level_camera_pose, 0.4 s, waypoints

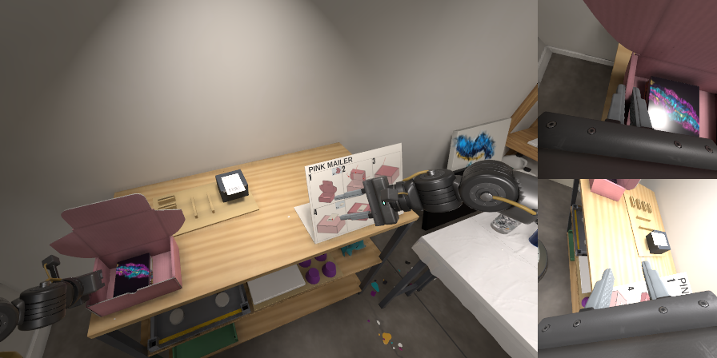R 197 460 389, -77 58 27, -26 -67 70, 43. L -527 677 298, -23 75 62, 94 -1 35, 9. Base. Camera 753, 0 68 74, 100 0 0
R549615347423558527474433570043 L368669324477575562594499535009 B500500500

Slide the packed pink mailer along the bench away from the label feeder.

R549618351418549529506456589039 L367669324477576561594500535036
